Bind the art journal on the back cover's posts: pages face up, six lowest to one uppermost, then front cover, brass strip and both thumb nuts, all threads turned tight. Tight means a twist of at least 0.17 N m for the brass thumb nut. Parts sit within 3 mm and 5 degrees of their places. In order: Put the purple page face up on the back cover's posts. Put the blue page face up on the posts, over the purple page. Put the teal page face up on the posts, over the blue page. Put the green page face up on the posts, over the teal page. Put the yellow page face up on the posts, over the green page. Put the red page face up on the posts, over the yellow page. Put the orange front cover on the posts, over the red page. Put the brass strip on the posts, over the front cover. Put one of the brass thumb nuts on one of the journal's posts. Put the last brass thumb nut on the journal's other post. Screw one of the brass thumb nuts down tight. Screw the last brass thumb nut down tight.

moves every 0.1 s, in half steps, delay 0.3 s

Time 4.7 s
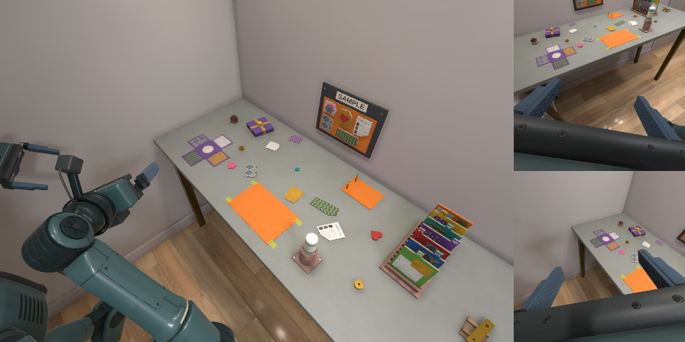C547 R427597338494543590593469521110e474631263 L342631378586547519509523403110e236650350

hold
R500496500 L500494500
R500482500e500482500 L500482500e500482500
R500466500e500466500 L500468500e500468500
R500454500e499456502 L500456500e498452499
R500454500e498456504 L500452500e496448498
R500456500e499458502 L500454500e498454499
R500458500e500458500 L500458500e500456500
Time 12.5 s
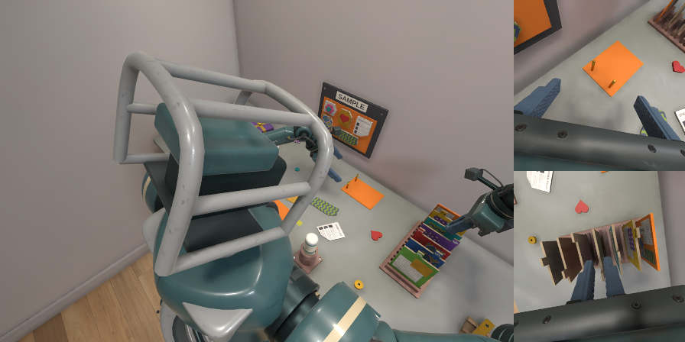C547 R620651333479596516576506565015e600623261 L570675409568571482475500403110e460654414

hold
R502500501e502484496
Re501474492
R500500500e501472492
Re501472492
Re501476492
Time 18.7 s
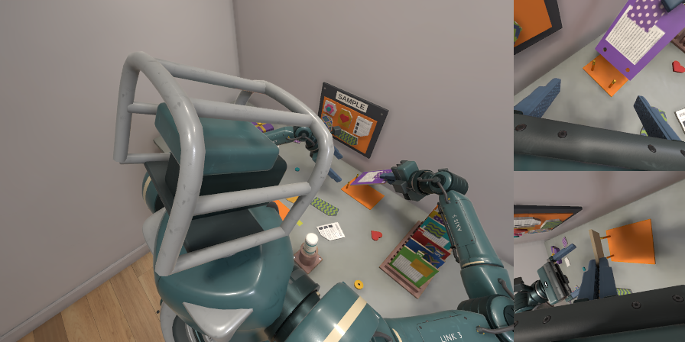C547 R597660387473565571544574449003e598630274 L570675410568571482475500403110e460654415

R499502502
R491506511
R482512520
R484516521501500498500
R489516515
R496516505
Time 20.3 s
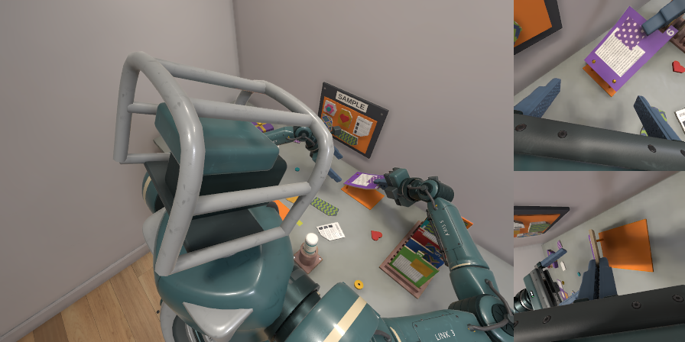C547 R596670389474565572544574449003e596635275 L570675410568571482475500403110e460654415

R501530498489500491500
R500532500487500490500
R500532500485500489500
R500532500486500487500
R499530502488500488500
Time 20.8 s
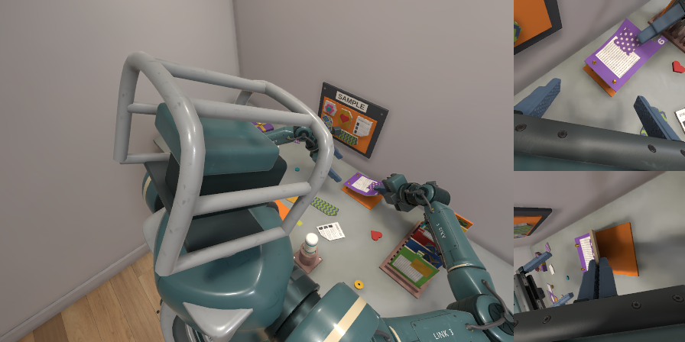C547 R597677387478570568548568445003e596636276 L570675410568571482475500403110e460654415

R499518502492500494500
hold
hold
R504500495500500500530
R505498494
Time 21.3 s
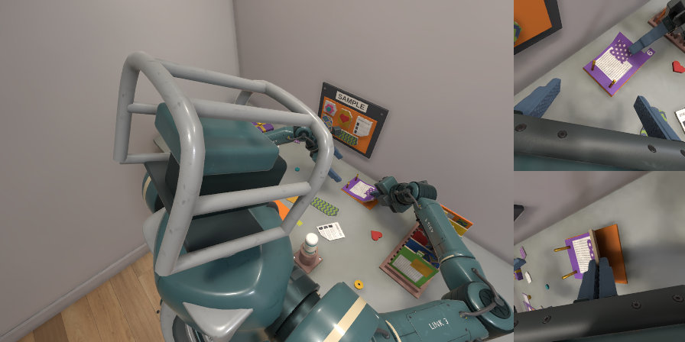C547 R597685388485579560554557438003e595635281 L570675410568571482475500403110e460654414

R504498495
hold
R500500500
hold
hold
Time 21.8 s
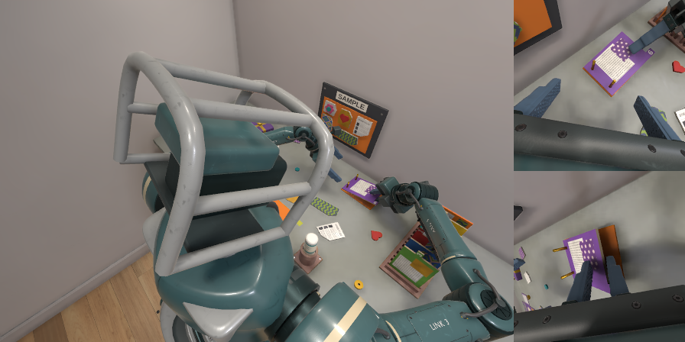C547 R598685387485579559554557438022e596634280 L570675409568571482475500403110e460654414

hold
R507498490489498491500
R516494479478498481500
R517482472479492479500
R513472471484486482481
R509460471490478484500
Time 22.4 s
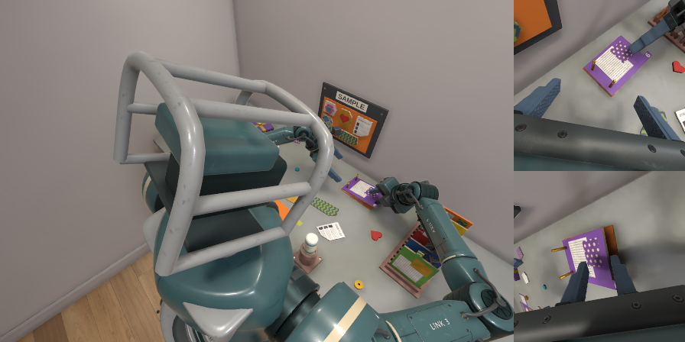C547 R598685386487581557556553436033e596633281 L570675409568571482475500403110e460654415

R504450471494470489500
R502444470497466492500
R501442468499464493500
R500444467499464493500e506468476
R499448464499466493500
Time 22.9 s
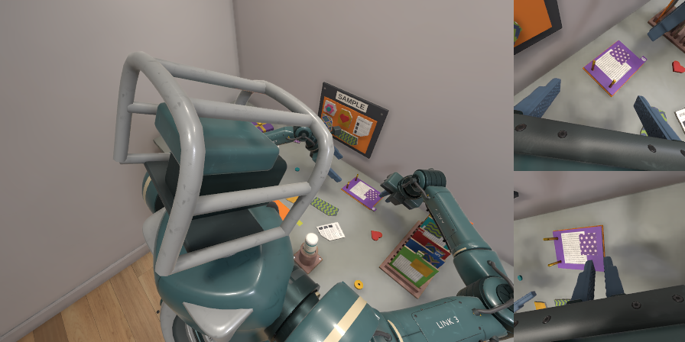C547 R601676378493589544573534441014e598624279 L570675410568571482475500403110e460654414

R498454460499466493500
R499460458499464493500
R498464455499464493500
R496468450499464493500
R496474446499466493500
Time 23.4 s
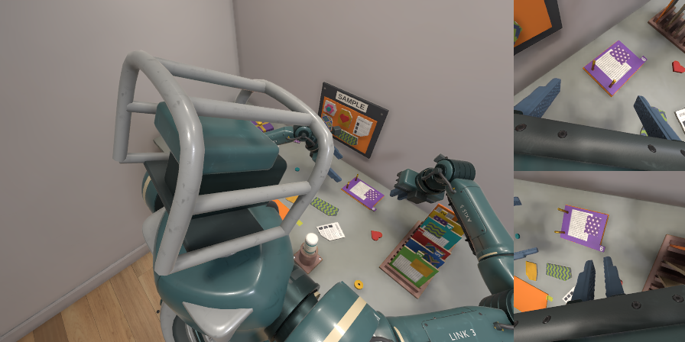C547 R601661368486591540591527469014e599617272 L570675410568571482475500403110e460654414

R495480443499466493500
R496484441497464492500
R495486438497464492500
R496488437499464493500
R498490437499464493500
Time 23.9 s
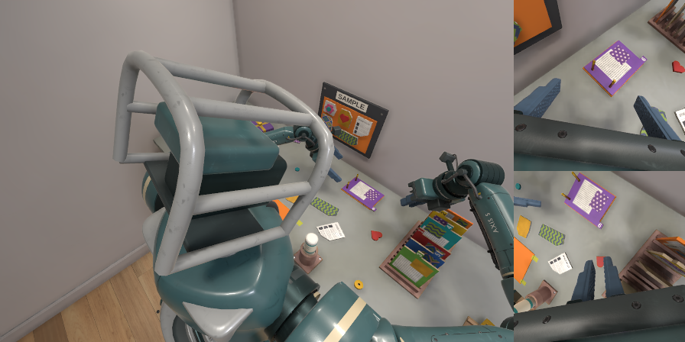C547 R601653354481592533598520501014e600615262 L570675409568571482475500403110e460654414

R502492442499466493500
R505496445499466493500
R510502448499464493500
R516508450499464493500
R521512453499464493500
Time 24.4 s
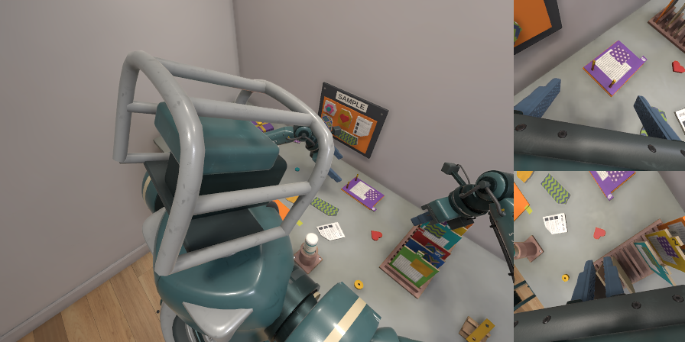C547 R600650337478594525593512534014e599614251 L570675409568571482475500403110e460654414

R523512458499468493500
R515508476498480495500
hold
hold
R500500500
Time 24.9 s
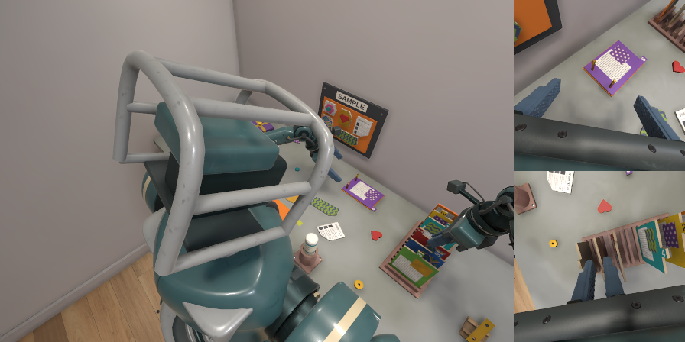C547 R605652324478596517578506563014e598615243 L570675410568571482475500403110e460654414

R500502500
R500514500
R498528499
R499536497
R498536499
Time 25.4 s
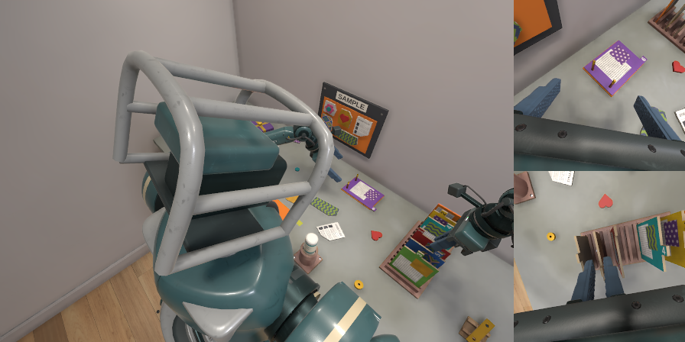C547 R606653323479596516576506565014e598615243 L570675410568571482475500403110e460654414

R498534499
R498532499
R500520500
hold
hold
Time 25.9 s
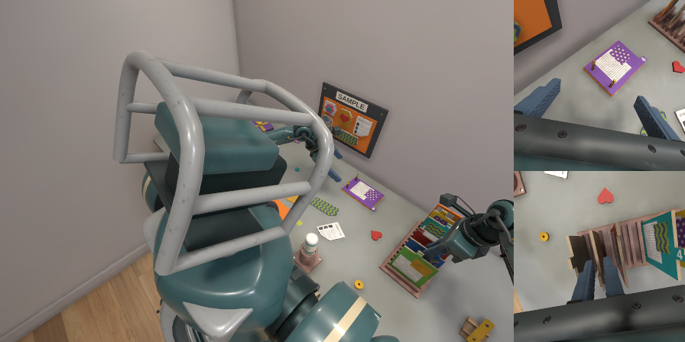C547 R605662323479596516576506565014e597618242 L570675410568571482475500403110e460654414

R500498500500500500485
hold
hold
hold
hold
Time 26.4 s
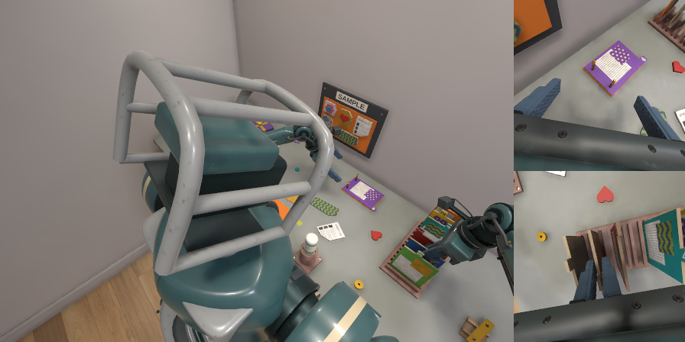C547 R605664323479596516576506565006e597619242 L570675410568571482475500403110e460654414

hold
R497480503
R492458512e504480511
R481452527
R468458542
R455464556
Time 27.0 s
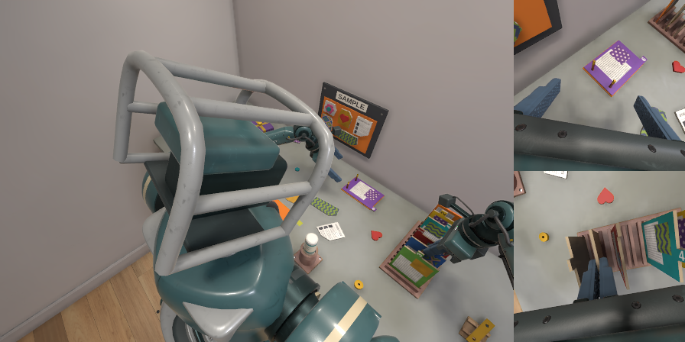C547 R605660323479596516576506565004e597618242 L570675409568571482475500403110e460654414

R449468565501502503500
R455474565500508504500
R467482560501514507500
R479492552502520510500
R490498546502526514500
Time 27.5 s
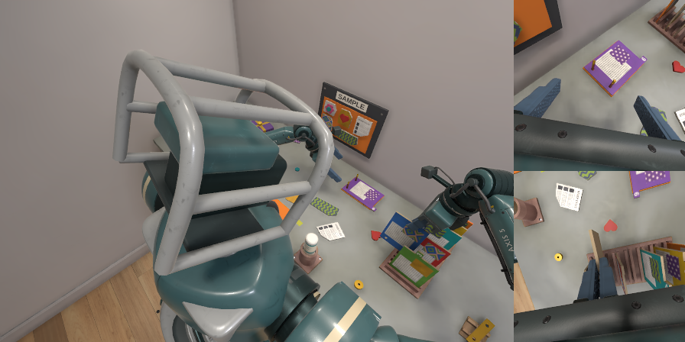C547 R594650337478596516577507564004e600614253 L570675410568571482475500403110e460654414

R498502543503528517500
R503504541503530517500
R504506539501532518500
R504504539501532518500e501502518
R506506540503530517500
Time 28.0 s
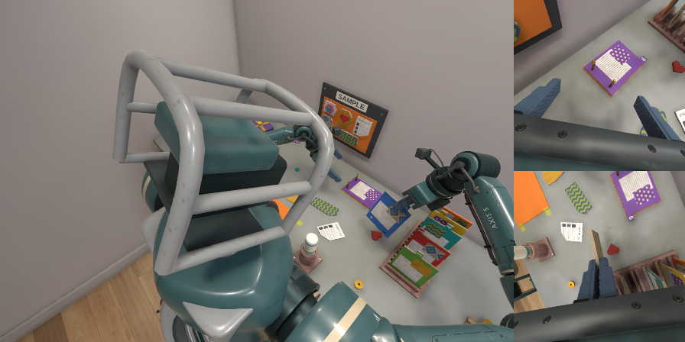C547 R590648351470593523587516546004e600614264 L570675410568571482475500403110e460654414

R505506537503530517500
R506508536501532518500
R506508536502532516500
R506508536502532516500
R506508536503532517500
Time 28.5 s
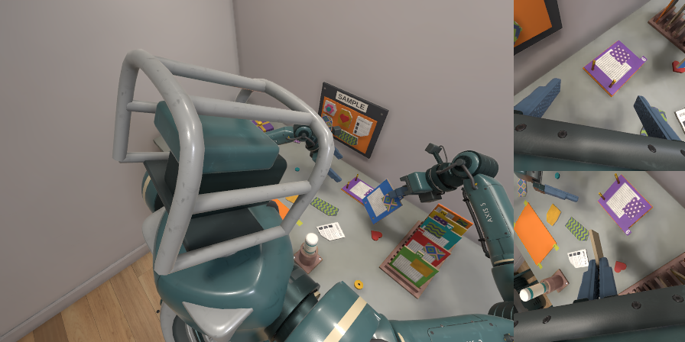C547 R591650361463586534593532519004e600616269 L570675410568571482475500403110e460654414

R504510535503530519500
R505512533501530518500
R506512531502532516500
R506512531503532517500
R507512529503530517500
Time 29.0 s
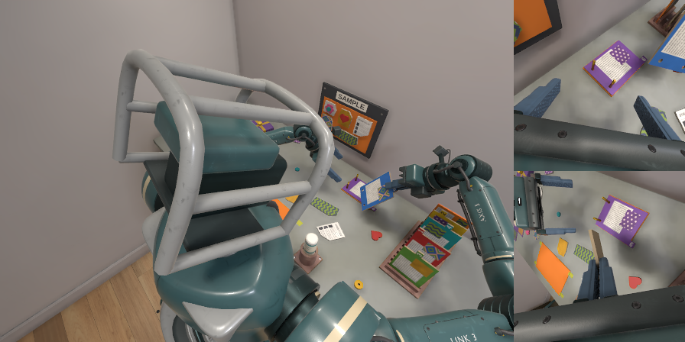C547 R593652371461579547588548492004e599619272 L570675410568571482475500403110e460654414

R507514529501530518500
R507516529501532518500
R506516527502532516500
R506516527502532516500
R507514527503530519500
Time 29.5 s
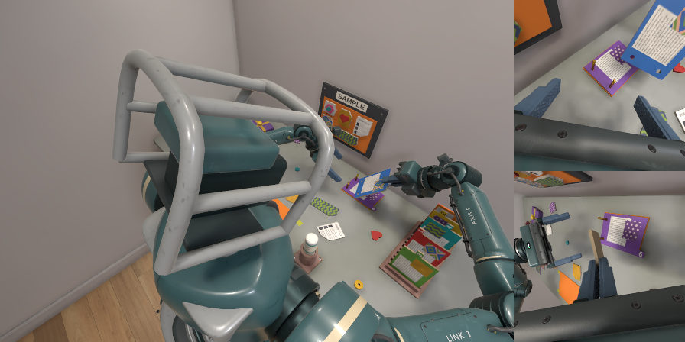C547 R594656380464572559572561468004e599623274 L570675410568571482475500403110e460654414

R507516527503530519500
R506516525502530516500
R502508514500518509500
R500502504501506503500
hold
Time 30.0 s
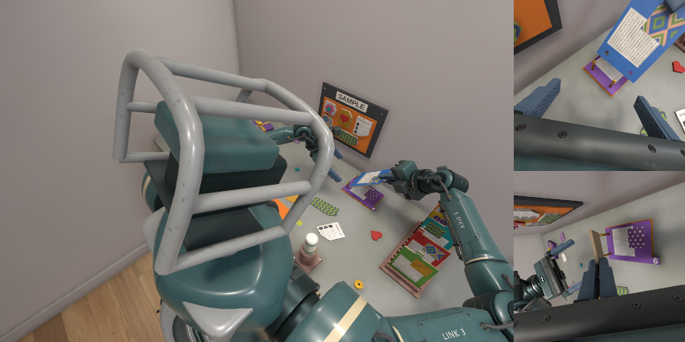C547 R596660387472566570549573451004e598627275 L570675410568571482475500403110e460654414

hold
R492506507
R485512518501500498500
R486514516
R491514509
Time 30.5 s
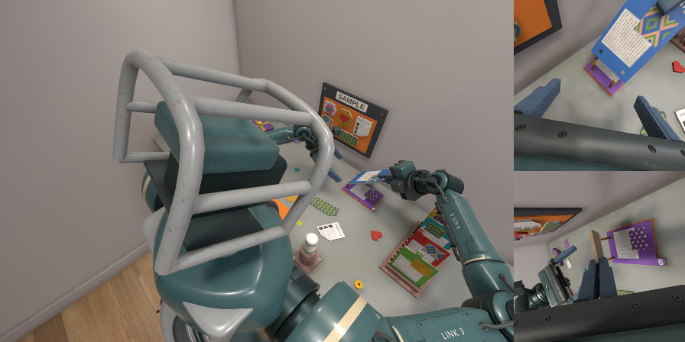C547 R596661389474565572544574449004e598627275 L570675410568571482475500403110e460654414

R497514501
R503514497
R505516494
R506516492
R508516493
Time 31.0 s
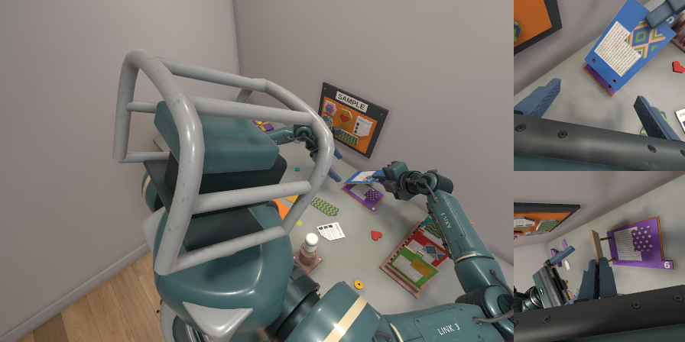C547 R594665391474565572544574449004e597629277 L570675410568571482475500403110e460654414

R509516491
R509518491498500499500
R506520492
R505522494497500497500
R505522494495500496500e502496501
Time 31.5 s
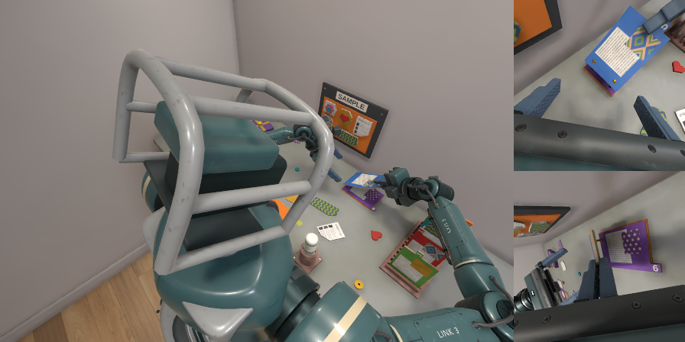C547 R596670389474565572544574449004e597631276 L570675410568571482475500403110e460654414

R504524495494500495500
R503526497490500493500
R501528498487500490500
R500530500486500487500
R500532500486500487500
